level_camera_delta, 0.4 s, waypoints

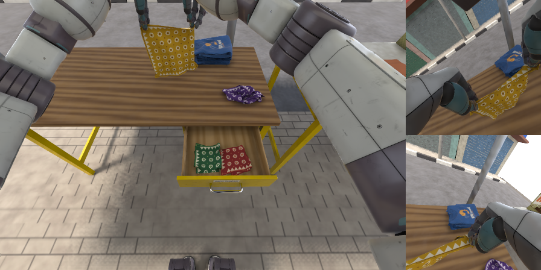R -44 299 794, -11 99 6, 57 1 82, 0, tips 22 54 151, 31 65 153, 6 66 153. L -246 293 768, -1 100 -1, 5 0 -100, 0, tips 20 -51 154, 29 -64 155, 6 -60 154. Base. Head 0 56. Camera 1407, 0 83 56, 100 0 0

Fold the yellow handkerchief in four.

R504515530501503499500t502519491i498487494m500495497 L499516536502505500500t505470487i500522490m501508496 B500500500 E500500
